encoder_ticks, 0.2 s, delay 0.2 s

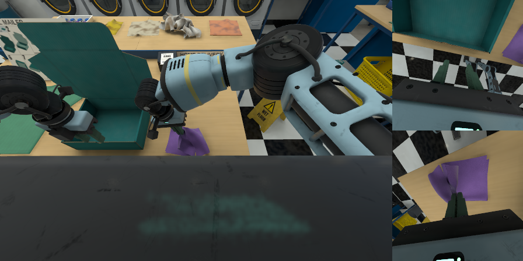R joints 111 -12 -113 79 -81 84 -86, 394 65 95, -1 -30 -96, 10 95 -29, 2. L joints 121 79 -109 135 -92 85 -126, 325 341 170, 0 1 -100, -2 -100 -1, 41. Torso joints 476. Base. Head 0 60. Camera 132 0 560, 50 0 -87, 0 -100 0
3312,1915,760,2947,1128,3009,1065,2,3419,2948,813,3580,1002,3015,616,41,476,0,0,2048,2047,2732

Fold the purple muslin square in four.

3312,1914,759,2945,1128,3011,1065,1,3419,2948,813,3580,1002,3015,616,41,476,0,0,2048,2047,2731
